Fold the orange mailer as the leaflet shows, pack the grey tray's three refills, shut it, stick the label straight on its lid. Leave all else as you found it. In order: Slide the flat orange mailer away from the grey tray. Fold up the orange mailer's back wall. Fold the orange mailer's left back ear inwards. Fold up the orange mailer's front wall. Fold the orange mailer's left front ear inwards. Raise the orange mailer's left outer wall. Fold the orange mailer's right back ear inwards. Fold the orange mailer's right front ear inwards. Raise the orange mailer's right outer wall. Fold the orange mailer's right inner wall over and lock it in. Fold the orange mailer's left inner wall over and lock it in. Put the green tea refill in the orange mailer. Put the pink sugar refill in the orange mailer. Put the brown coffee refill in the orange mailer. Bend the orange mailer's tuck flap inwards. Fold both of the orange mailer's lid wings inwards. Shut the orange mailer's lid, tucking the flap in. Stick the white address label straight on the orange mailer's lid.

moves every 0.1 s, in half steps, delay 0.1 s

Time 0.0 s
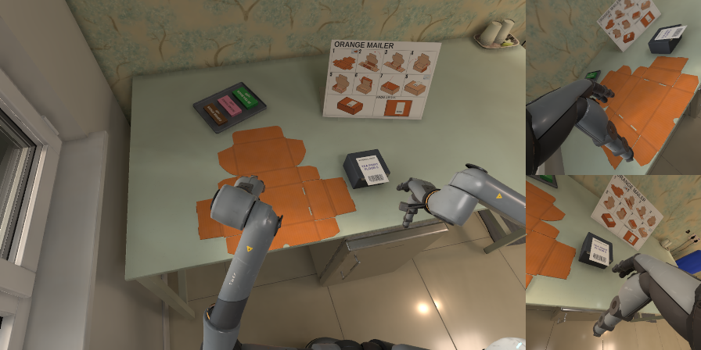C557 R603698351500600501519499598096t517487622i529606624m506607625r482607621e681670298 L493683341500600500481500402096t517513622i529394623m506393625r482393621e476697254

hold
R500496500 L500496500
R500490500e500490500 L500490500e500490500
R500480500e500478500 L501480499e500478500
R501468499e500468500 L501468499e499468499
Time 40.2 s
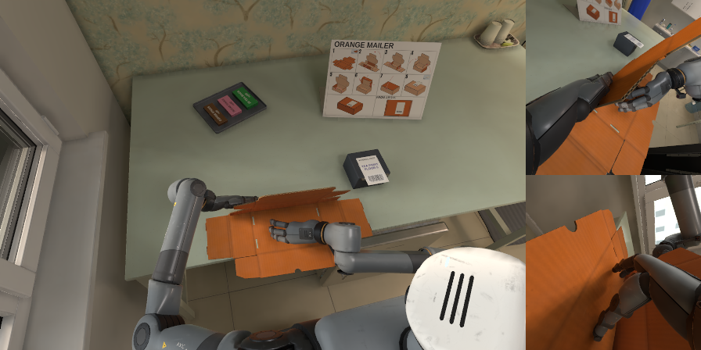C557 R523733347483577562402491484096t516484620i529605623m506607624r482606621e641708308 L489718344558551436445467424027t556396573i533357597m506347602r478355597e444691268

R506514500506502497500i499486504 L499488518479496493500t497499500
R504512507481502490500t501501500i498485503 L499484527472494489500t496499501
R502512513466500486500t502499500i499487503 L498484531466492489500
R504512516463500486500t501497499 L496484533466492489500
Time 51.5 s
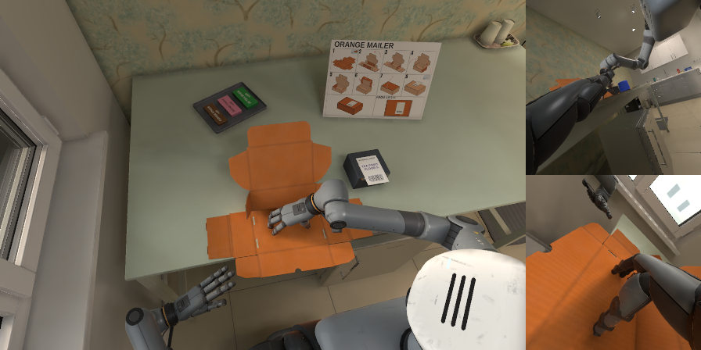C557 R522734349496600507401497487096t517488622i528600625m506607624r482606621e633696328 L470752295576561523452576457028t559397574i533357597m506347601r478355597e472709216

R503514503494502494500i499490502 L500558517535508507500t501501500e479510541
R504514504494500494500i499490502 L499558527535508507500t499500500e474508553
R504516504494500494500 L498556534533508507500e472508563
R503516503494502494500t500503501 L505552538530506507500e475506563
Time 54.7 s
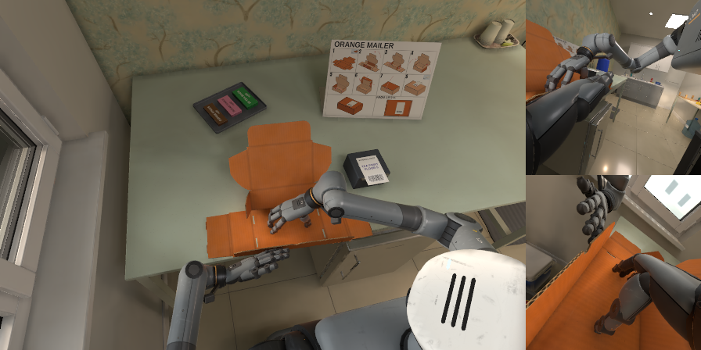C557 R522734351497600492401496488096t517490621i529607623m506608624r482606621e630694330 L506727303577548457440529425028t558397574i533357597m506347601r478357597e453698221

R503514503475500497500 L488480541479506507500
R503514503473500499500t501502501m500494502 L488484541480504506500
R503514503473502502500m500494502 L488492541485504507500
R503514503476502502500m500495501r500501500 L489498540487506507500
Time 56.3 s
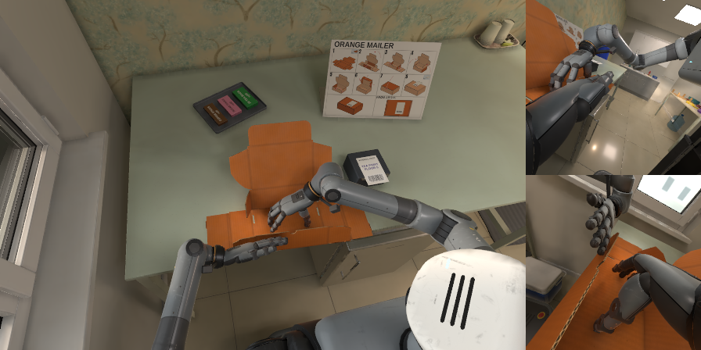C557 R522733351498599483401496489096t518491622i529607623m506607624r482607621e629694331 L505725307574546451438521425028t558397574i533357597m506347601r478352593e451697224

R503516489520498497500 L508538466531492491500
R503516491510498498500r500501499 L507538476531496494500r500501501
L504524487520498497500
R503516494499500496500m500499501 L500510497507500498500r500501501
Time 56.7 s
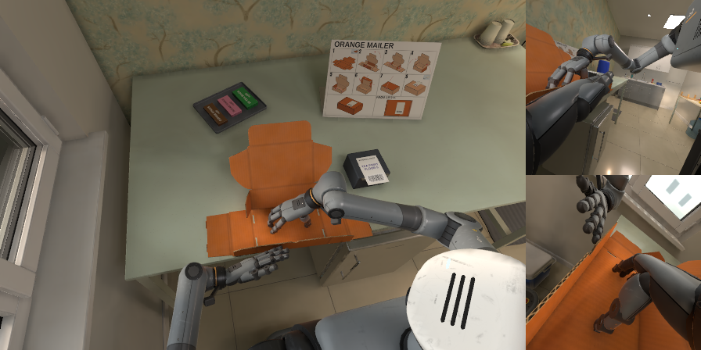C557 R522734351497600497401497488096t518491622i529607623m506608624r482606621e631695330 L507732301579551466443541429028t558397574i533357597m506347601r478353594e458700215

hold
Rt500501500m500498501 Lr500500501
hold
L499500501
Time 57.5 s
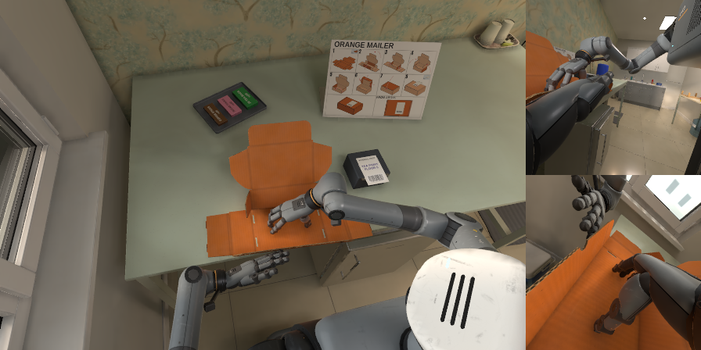C557 R522734351497600498401497488096t518491622i529607623m506608624r482607621e632695329 L507732300579552467443542430028t558397574i533357597m506347601r478357599e458700215

Lr500499499
Lr500499499
R501516496 Lr500500499
hold
Rm500497501 Lr500498497
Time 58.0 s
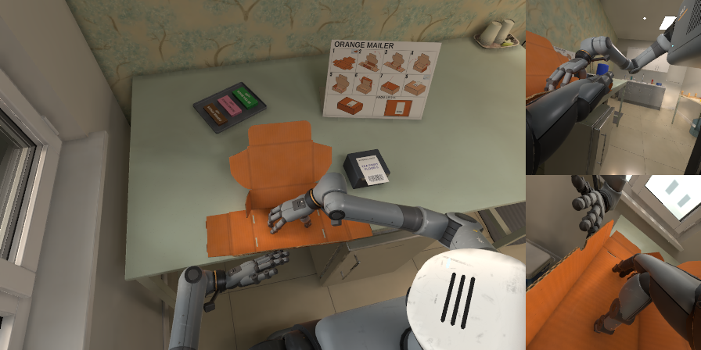C557 R522734351497600498401497488096t518491622i529607623m506608625r482607621e632695329 L507732300579552467443542430028t558397574i533357597m506347601r478356598e458700215

Lr500499499
Rm500496501
hold
hold
Rt500501500
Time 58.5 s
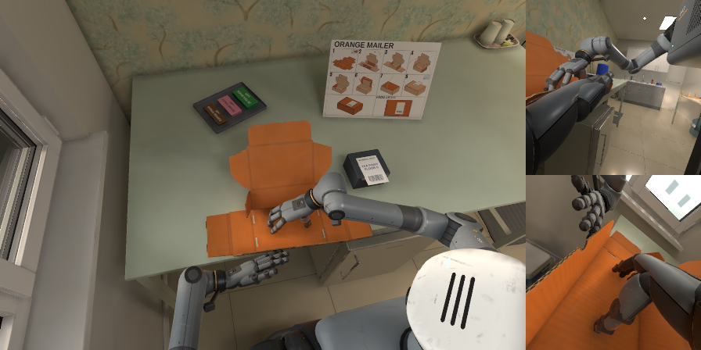C557 R522734351497600498401497488096t518490621i529607623m506607624r482607621e632695329 L507732300579552467443542430028t558397574i533357597m506347601r478356597e458700215

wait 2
Rt499502501
Lr500500499
hold
Lr500500499
Lr500499500
Rm500496502
Lr500500501
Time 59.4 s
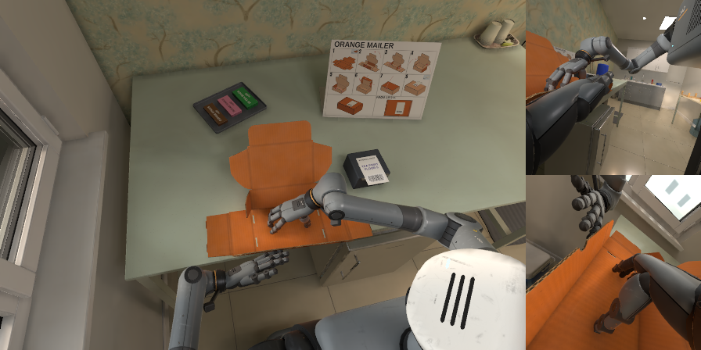C557 R522734351497600498401497488096t518490622i529607623m506607624r482607621e631695329 L507732300579552467443542430028t558397574i533357597m506347601r478356597e458700215

Lr500501501
Lr500501500
Lr500500499
hold
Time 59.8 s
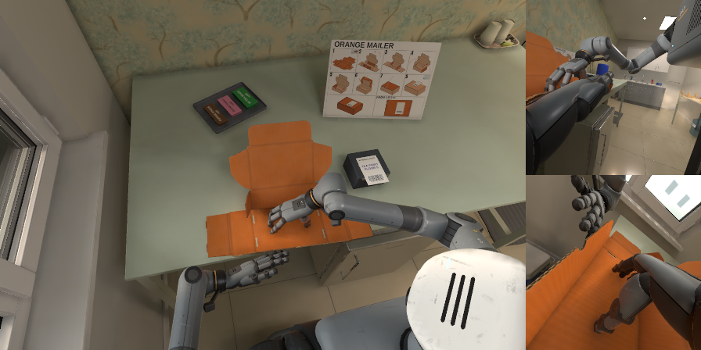C557 R522734351497600498401496488096t517490622i529607623m506607625r482607621e632695329 L507732300579552467443542430028t558397574i533357597m506347601r478357598e458700215

hold
hold
hold
Rm500496501
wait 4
L483496497486498497500
L467492490472498498500
L460490486465496496500r500499499
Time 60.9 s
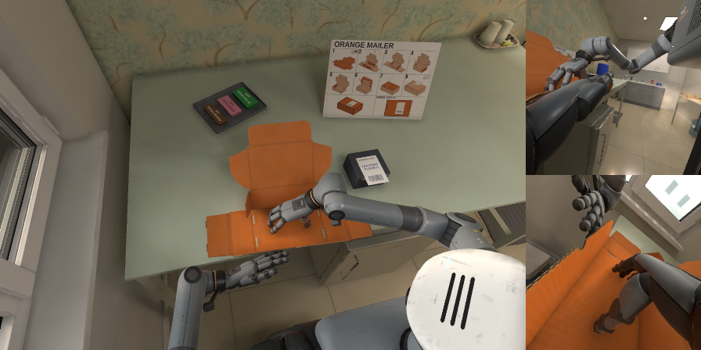C557 R522734351497600498401496488096t517491622i529607623m506607625r482607621e631695329 L505731299580548464444538426028t558397574i533357597m506347601r478356597e457698215

L460492489465496496500
Rm500497501 L460490489465496496500
L460488492465498496500
L460490495465498496500
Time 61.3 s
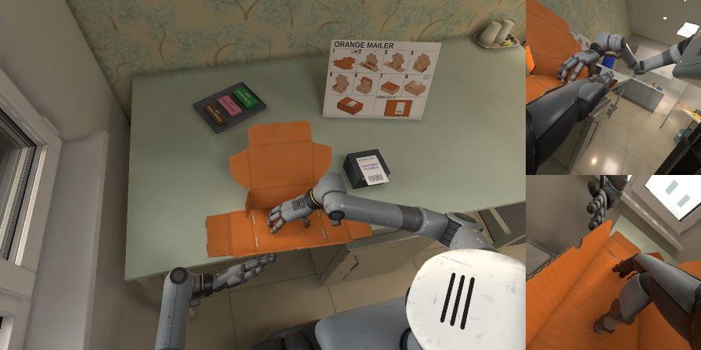C557 R522734351497600498401496488096t517490622i529607623m506607625r482607621e632695329 L496729296582536455447519417028t558397574i533357597m506347601r478356596e452693215

L460490498466496495500
L460488498466496495500
L460488498465496496500e476474510
L460490500465496496500
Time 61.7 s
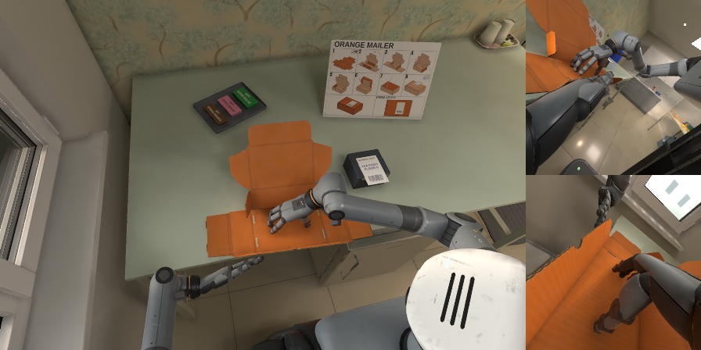C557 R522734351497600498401497488096t517491622i529607623m506607624r482607621e631695329 L488726295584520450449499414028t558397574i533357597m506347601r478356596e448689216

L460490503465498496500
L459490505465498496500
L460490506467496496500
L469492515480498497500
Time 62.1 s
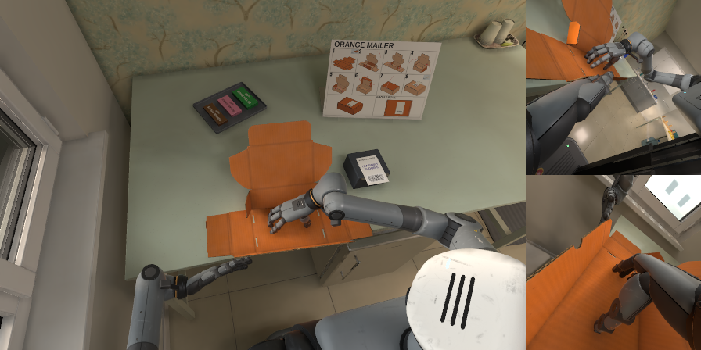C557 R522734351497600498401497488096t517491622i529607623m506607624r482607621e632695329 L479723295586504449451478416028t558397574i533357597m506347601r478356596e444685219

L478494523493500499500
L483494531i500499499
L488494533499500499500
L492492534496498499500
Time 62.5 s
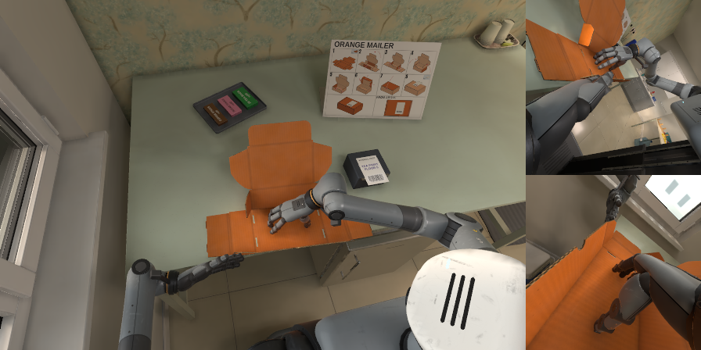C557 R522734350497600498401497489096t517491622i529607623m506607624r482607621e632695329 L475721300586500449451473417028t558397574i533358597m506347601r478356596e442686224

L496492535493498499500i500499498
L498492537494498497500
L502494538494498497500i500498496
L508494538494498497500i500499498
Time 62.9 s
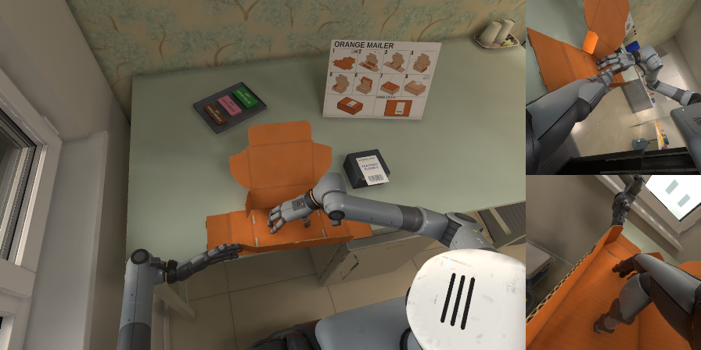C557 R522734350497600498401497489096t517491622i529607623m506607624r482607621e632695329 L474719307586497450451470418028t558397574i533358597m506347602r478356596e441688230

L510494535494498500500m500500499
L515494534494498500500i500500501m500499498
L519494532494498497500
L523496528494498497500i500501501
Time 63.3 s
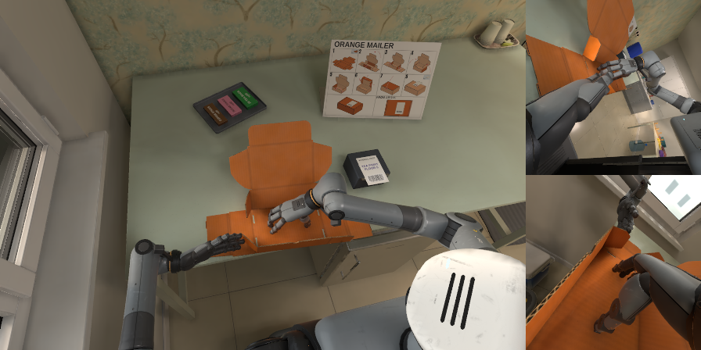C557 R522734350497600498401497489096t517491622i529607623m506607624r482607621e632695329 L477718314587494451452467419028t558397574i533356595m506349603r478356596e441689235

L526496525494498497500i500501501
L529496522494498497500
L531496517494498497500
L533498512493500499500
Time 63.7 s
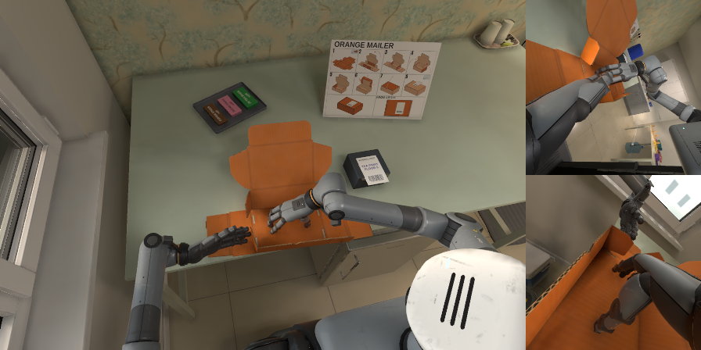C557 R522734350497600498401497488096t517491622i529607623m506607624r482607621e632695329 L483717319587490452452464420028t558397574i533357596m506347601r478356596e442691237

L530498510493504499500e499498510
L524498510493512499500
L519498510496522499500
L513502507496526499500
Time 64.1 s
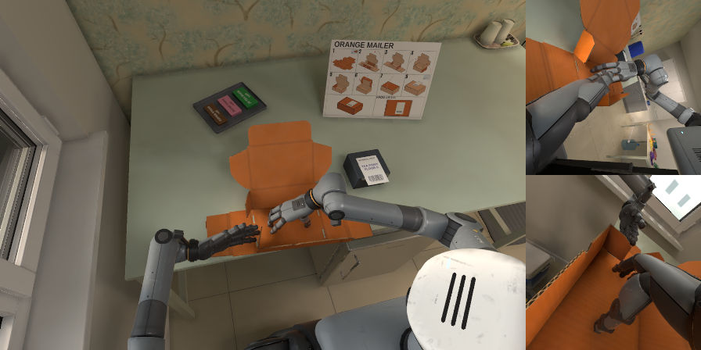C557 R522734350497600498401497489096t517491622i529607623m506607624r482607621e631695329 L489716320584487448447461425028t558397574i533357596m506347601r478356596e442692242

L513502504497528500500m500500501
Rm500496502 L511504500500530500500
L508504497500528500500m500500501
L506502497500518500500r500500501
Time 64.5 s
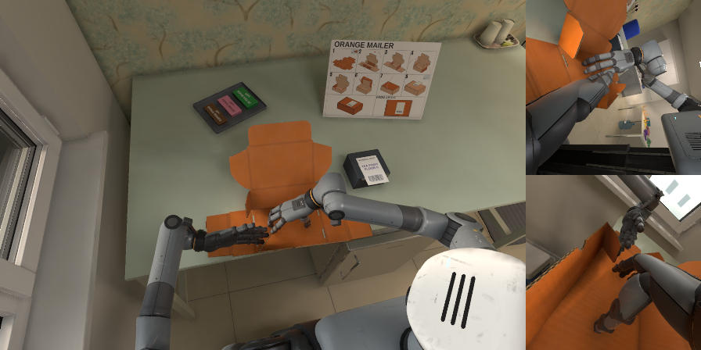C557 R522734351497600498401497488096t517491622i529607623m506607625r482607621e632695329 L491716320571486431432461438028t558397574i533357596m506347601r478356596e443693252

Lm500500499
Lm500499498r500501501
L492500500r500501500
L459498493m500498498
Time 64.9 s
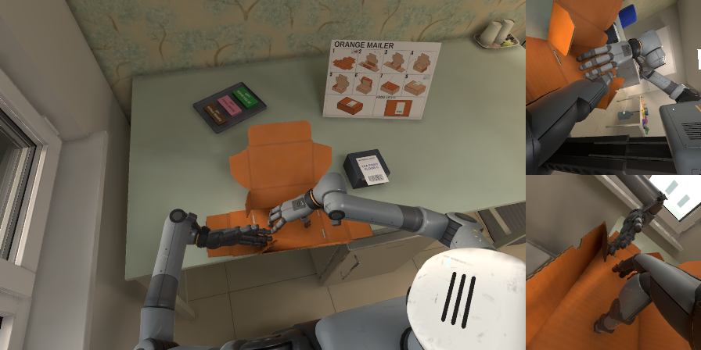C557 R522734350497600498401496488096t517491622i529607623m506607625r482607621e632695329 L491716319568486428429461441027t558397574i533357596m506348604r478355597e443694253

L423496487m500498497r500501501
Rm500496501 L406494484m500498498
L409494484m500499498r500500501
L443496492m500501500
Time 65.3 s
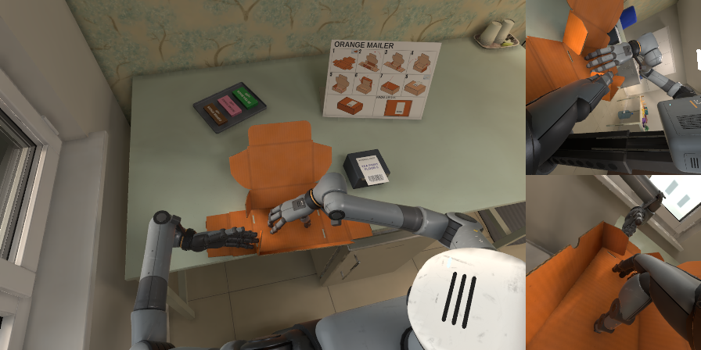C557 R522734350497600498401496488096t517491622i529607623m506607625r482607621e632695329 L476715316568486428430460441028t558397574i533357596m506346601r478356597e440690252

L479498499m500501500
Rm500497501
Lr500500499
hold
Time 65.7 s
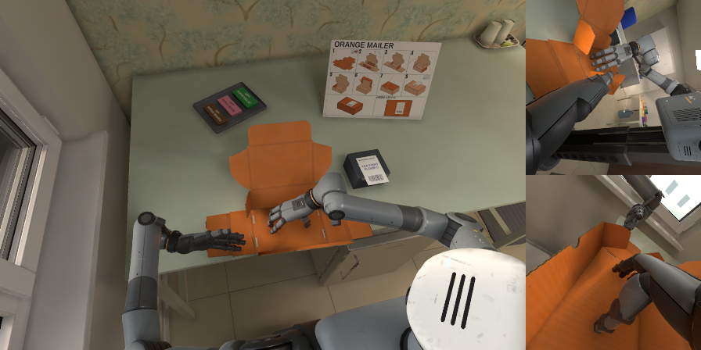C557 R522734351497600498401496488096t517491622i529607623m506607625r482607621e631695329 L471715315568486428430460441028t558397574i533357596m506347601r478356598e440689252

Lr500500499
L500502503
hold
hold
hold
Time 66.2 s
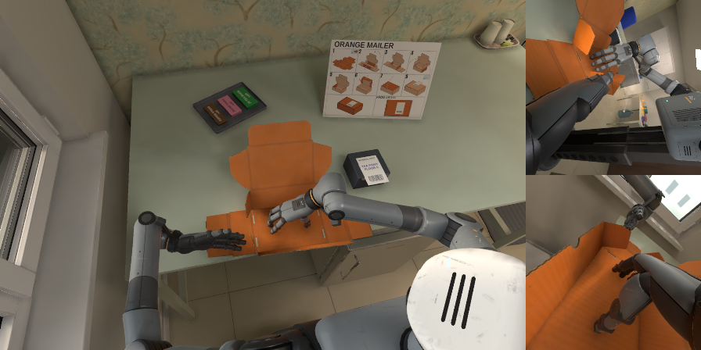C557 R522734350497600498401497488096t517491622i529607623m506607625r482607621e631695329 L471715316568486428429460441028t558397574i533357596m506347601r478356597e440689252

hold
hold
Rm500497501
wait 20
Rm500497502
hold
hold
Rt500501500
Rm500497501
hold
hold
R504514499487498496500
R504512501477500497500
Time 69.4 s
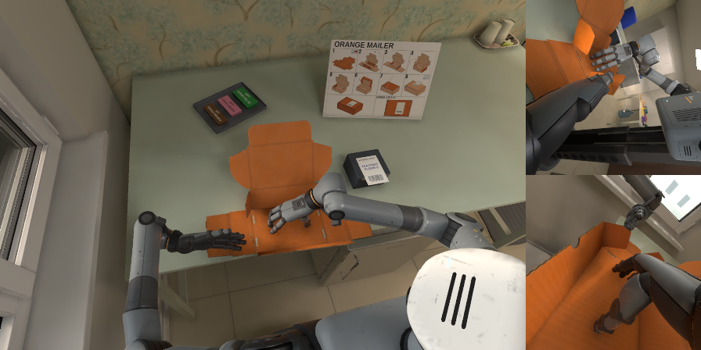C557 R522734351497600495401496488096t517491622i529607623m506607625r482607621e631694329 L471715316568486428429460441028t558397574i533357596m506347601r478356597e440689252

R503510503473500496500
R503510503475500497500 L499502501
R501510499493500496500 L491500489500498500500
R501508493513498496500m500497500 L481500471500496500500
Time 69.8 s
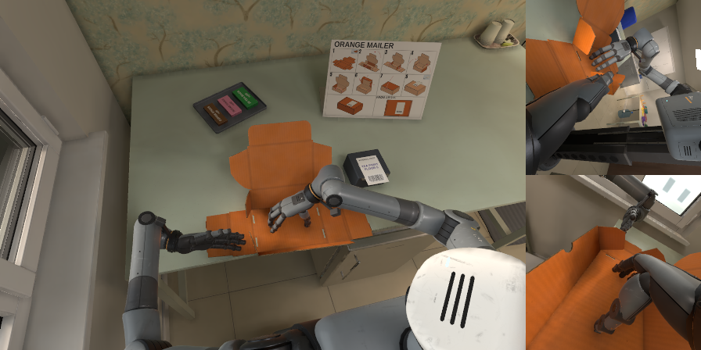C557 R522733351497598483401495489096t517491622i529607623m506607625r482607621e629694331 L470715315568486428430460441028t558397574i533357596m506347601r478356597e440689251

R493508482516498496500t500499500 L471500455500494500500
R477508472507496496500t500497500 L465502450500492500500
R464506462500492497500t500496500 L467500454500492500500
R457508458499490496500m500500501 L471500461499494499500
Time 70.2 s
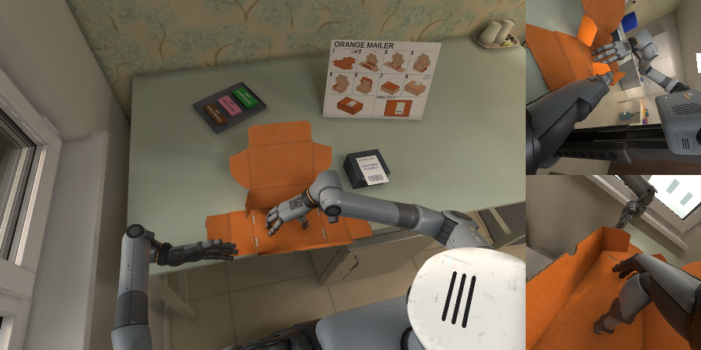C557 R518733347498599490401496486096t517488622i529607623m506604625r482607621e627695331 L464715305572486432433460437028t558397574i533357596m506347601r478356597e438685242

R458508459499492496500m500502501 L483502478
R466508466499494496500 L493502493
R481514476508496497500m500504500
R494518483518496498500m500505500
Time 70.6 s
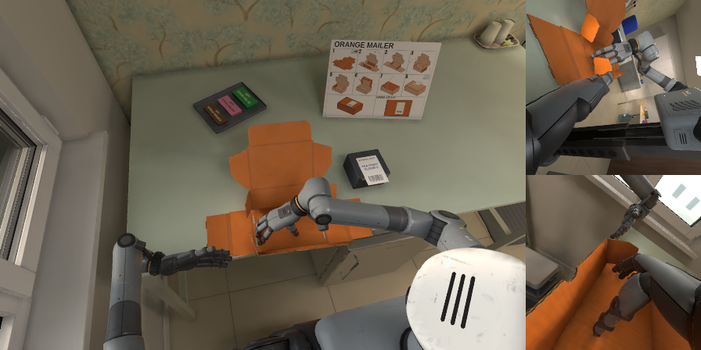C557 R511733341498600493402496482096t517487622i529607623m506602625r482607621e622696331 L462715302573485433434460436028t558397574i533357596m506347601r478356597e438684239

R501518487514498497500m500506500
Rm500507500
Rm500506500
Rm500506500
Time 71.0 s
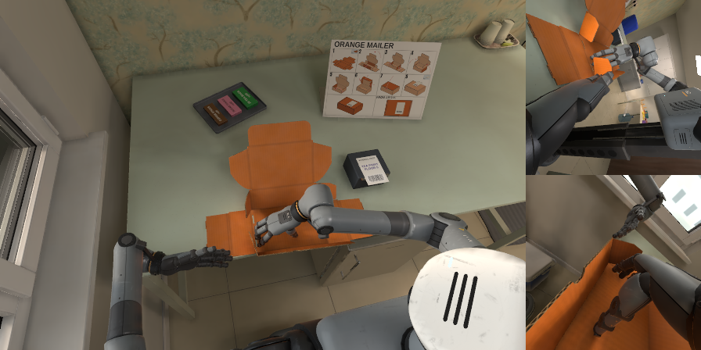C557 R511734340496600500402496481096t516487622i529607623m506605625r482607621e623697330 L462715302573485433434460437028t558397574i533357596m506347601r478356597e438684239

Rm500507500
hold
L497500500
Rm500505499 L496500499
L496502499
hold
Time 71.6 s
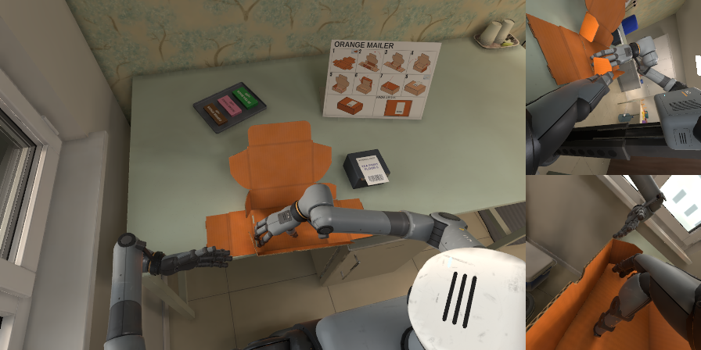C557 R511734340496600500402497481096t516487622i529607623m506609624r482607621e623697330 L462715302573485433434460436028t558397574i533357596m506347601r478356597e438684239

Rt502501500m500501500
hold
R503504497t502502501m500500501
R503490497t503502501m500499501
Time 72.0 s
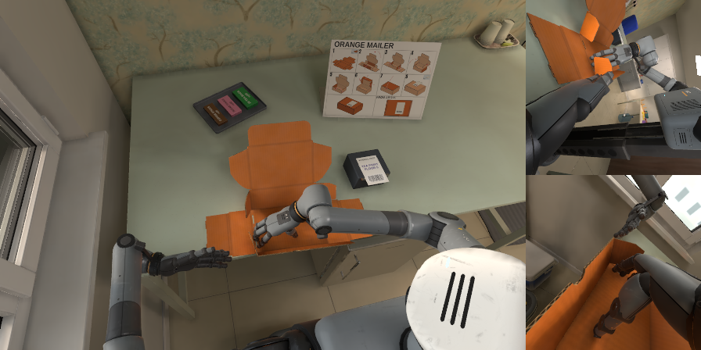C557 R511734340498600500402498481096t516486621i529607623m506611624r482607621e622696331 L462715302573485433434460436028t558397574i533357596m506347601r478356597e438684239

R504482496494504497500i500499500m500498501
R506484489486512500500t501501500m500497500
R510494481477518500500t499500500m500497500
R512498479473518499500i500501500
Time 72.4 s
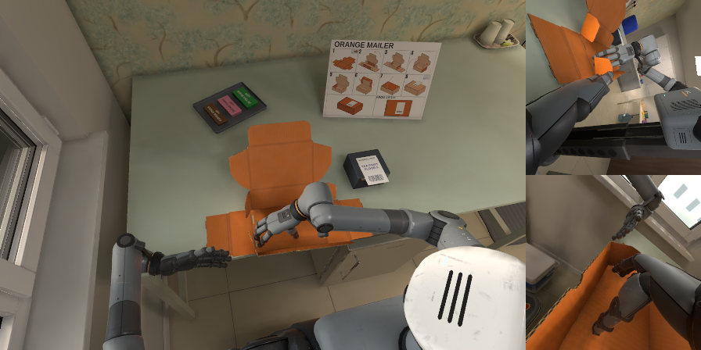C557 R512732338498600493401497486096t518488622i529605623m506608625r482607621e624697330 L461715302573485433434461436028t558397574i533357596m506347601r478356597e438684239

R510500484479516499500t499499500
R501500487489508500500
R497500486
R491500480500496500500
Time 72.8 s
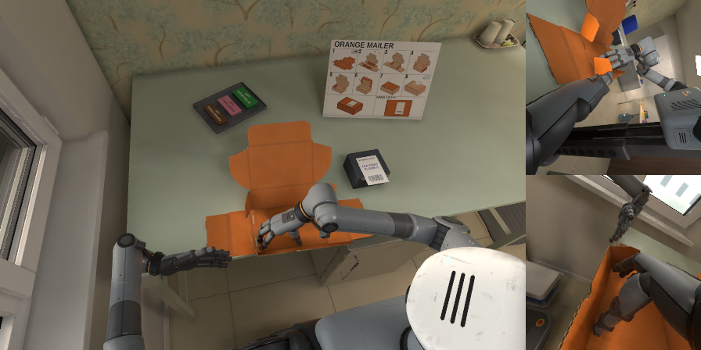C557 R514732335497598481400497496096t517487622i529607623m506607625r482607621e625699328 L462715302573485433434460437028t558397574i533357596m506347601r478356597e438684239

R488500472500494500500
R484500465500492500500
R483500463500492500500
R485500469500494500500
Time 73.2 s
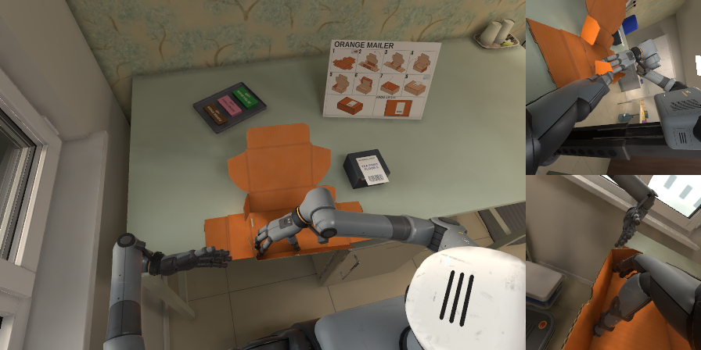C557 R511732328498598481400497491096t517487622i529606623m506607625r482607621e622700328 L462715302573485433434460437028t558397574i533357596m506347601r478356597e438684239

R490500476500496500500
hold
R507498510506498500500
R526498539514500500500
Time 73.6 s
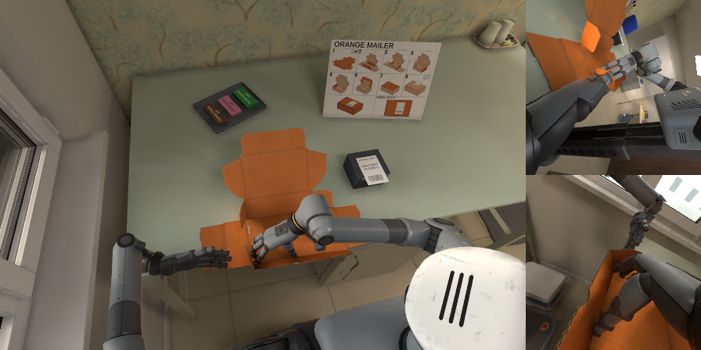C557 R509732325499598481401497489096t517487622i529606623m506607625r482607621e622700328 L462715302573485433434461437028t558397574i533357596m506347601r478356597e438684239

R539496563523500500500
R545496572525500500500
R539502558521498501500
R520512528511498500500
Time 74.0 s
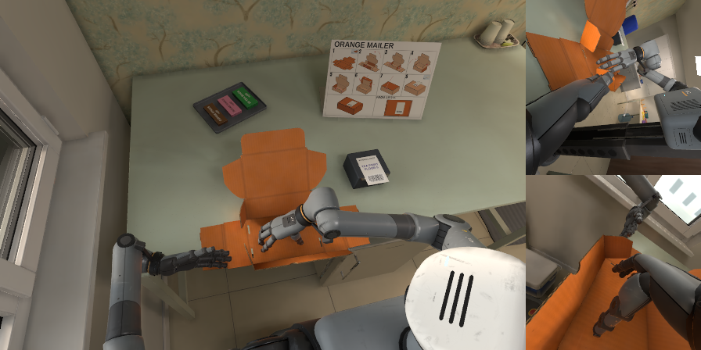C557 R517731338499600497401498488096t517487622i529606623m506607625r482607621e629696329 L462715302573485433434460436028t558397574i533357596m506347601r478356597e438684239

R504520507
R499524499
R499520499
hold
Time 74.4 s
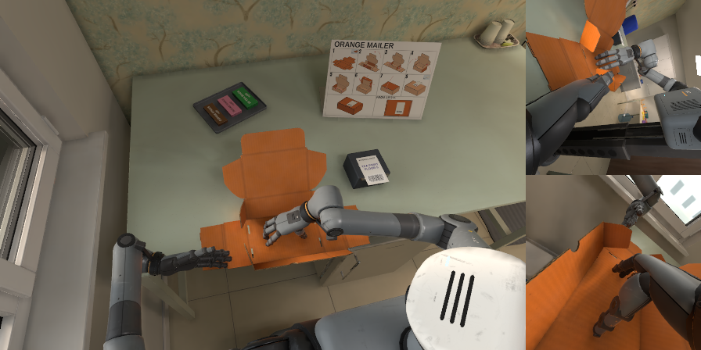C557 R518734340498600500401498487096t517487622i529606623m506606624r482607621e630697328 L462715302573485433434461436028t558397574i533357596m506347601r478356597e438684239

hold
Rm500501501
hold
L500502494507500501500e496492493
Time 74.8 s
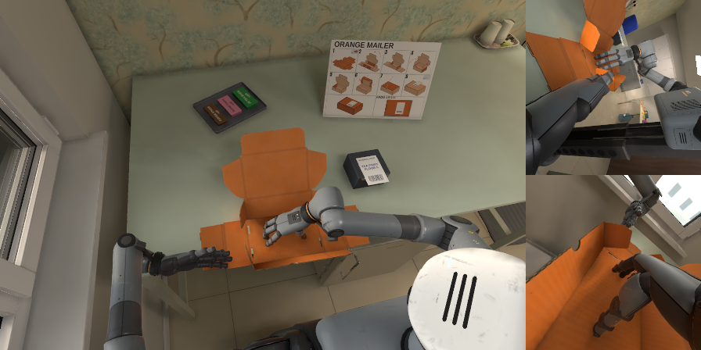C557 R518734340497600500401497487096t517487622i529606623m506606624r482607621e630697328 L462715302573485433434460436028t558397574i533357596m506347601r478356597e438684239

Rm500502501 L504506482521498507500
L505510472531498508500
L505512469535498509500
L505514469535496509500
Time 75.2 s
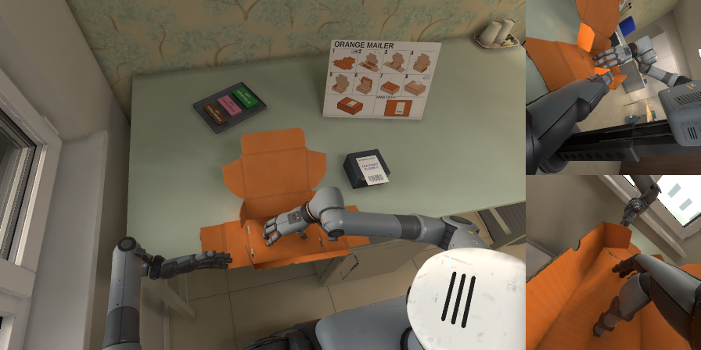C557 R518734340496600500401496487096t517487622i529606623m506606625r482607621e630697328 L463717297574500433436469430028t558397574i533357596m506347601r478356597e438681232

L504516470537496508500
Rm500503500 L504518470537498508500
Rt500501500 L504518473535498509500
L505520474535498509500e515494456
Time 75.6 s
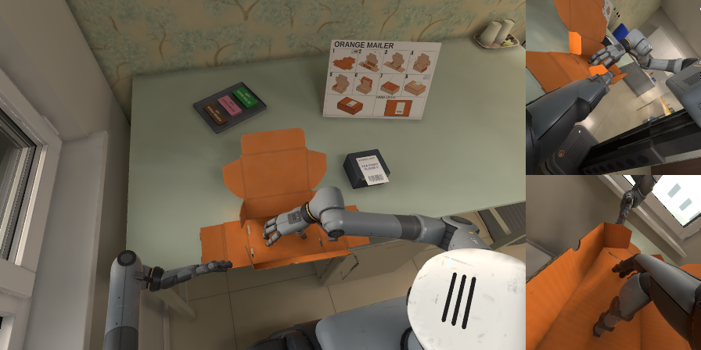C557 R518734340496600500401496487096t517487622i529606623m506606625r482607621e630697328 L465721290575523438440485422028t558397574i533357596m506347601r478356597e440680222

L504522476535498509500e516496457
Rm500503501 L503524477534498508500e521502459
L504528479534498508500e525508460
L504530482537498508500e529512461
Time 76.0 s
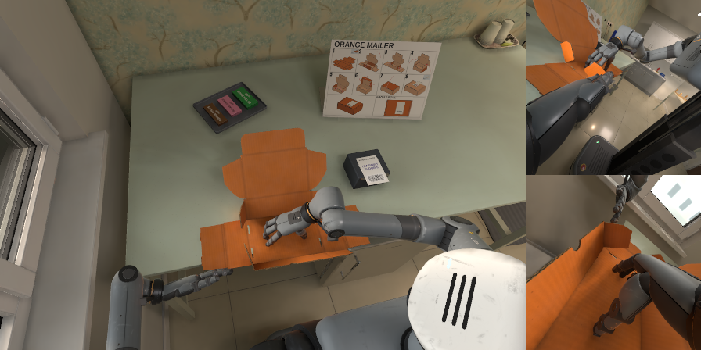C557 R518734340496600500401496487096t517487622i529606623m506607625r482607621e630697328 L466726286573544448442502419028t558397574i533357596m506347601r478356597e445680213

R499516499 L503532486537498508500e529512464
Rm500503500 L503536489535498509500
L503538491534496508500
L503540497534496508500
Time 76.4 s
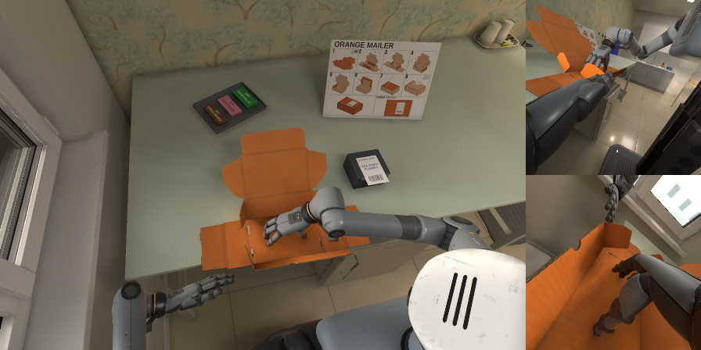C557 R518734340496600501401496487096t517487622i529606623m506607625r482607621e630697328 L467734283570561464442519421028t558397574i533357596m506347601r478356597e452684206

L501540499535498509500
L500540503535498509500
Rt500502500 L501540504537498508500
L502542507537498508500
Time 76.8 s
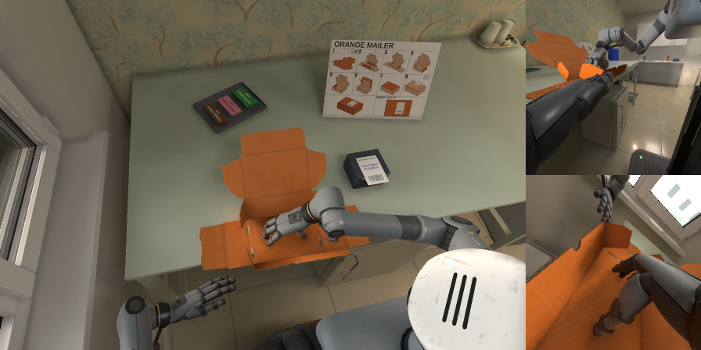C557 R518734340496600501401496487096t517487622i529606623m506607625r482607621e630697328 L468743283566573483442536427028t558397574i533357596m506347601r478356597e459689202

Rt500503500m500503500 L499540510535498509500
Rt500503501 L497540511535498509500
Rt500504501 L499538513535496509500
L499538516535496509500
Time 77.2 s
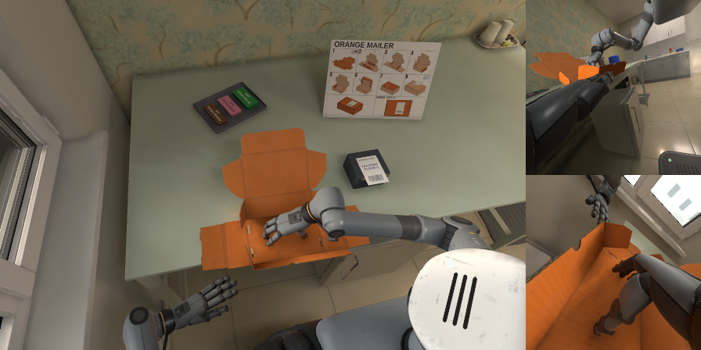C557 R519734340496600501401496487096t517488621i529606623m506607625r482607621e630697328 L468751286561579505440551438028t558397574i533357596m506347601r478356597e466695202

L497536517535498509500
L496536518535498509500
L496534521535498509500
L496534521537496508500e519524515
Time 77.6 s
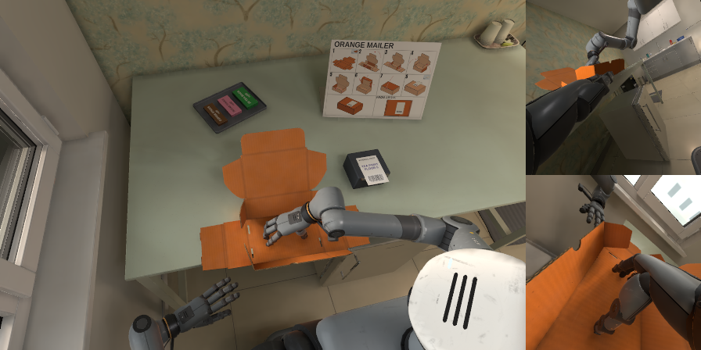C557 R519734340497600501401497487096t517489622i529606623m506607624r482607621e630697328 L468759290555579528438561451028t558397574i533357596m506347601r478356597e472702204

L496532524537496508500
L495530523535498509500
Rt501502500 L495528526535498509500
L495524531527498507500
